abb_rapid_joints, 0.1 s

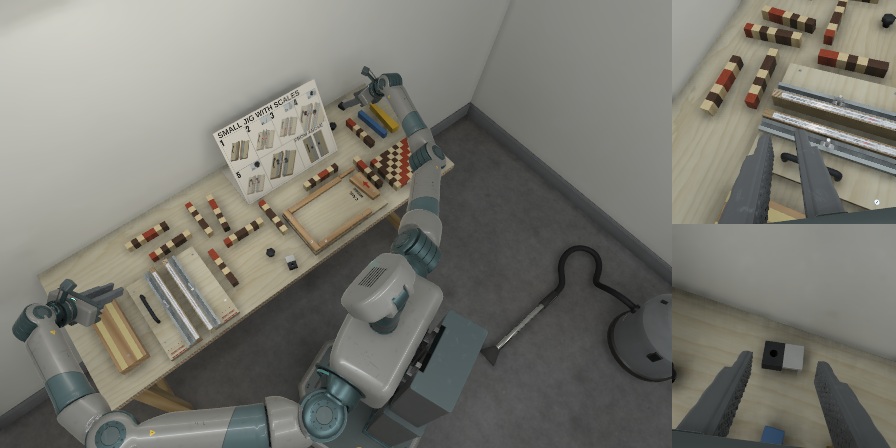R joints 34 66 -5 50 -107 64 -30, 625 -864 59, 63 -8 -77, -13 -99 0, 62. L joints 101 43 -100 63 -45 74 -68, 756 256 223, 9 -64 -76, -99 -14 0, 22. Torso joints 696. Base. Camera 10 328 1472, 23 -42 -88, -85 -52 2
T_ROB_R: MoveAbsJ [34.3,66.1,-5.2,50.2,-106.6,63.8,-29.6], vmax, fine, tool0;
T_ROB_R: g_MoveTo 61.8;
T_ROB_L: MoveAbsJ [101.0,42.7,-100.1,63.0,-44.9,73.6,-67.6], vmax, fine, tool0;
T_ROB_L: g_MoveTo 22.0;
Set_torso [696.0];
Set_base [0.0,0.0,0.0];

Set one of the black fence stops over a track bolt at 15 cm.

T_ROB_R: MoveAbsJ [40.6,62.4,-8.1,42.6,-108.9,61.8,-33.7], vmax, fine, tool0;
T_ROB_L: MoveAbsJ [101.0,42.7,-100.1,63.0,-44.9,73.5,-67.6], vmax, fine, tool0;
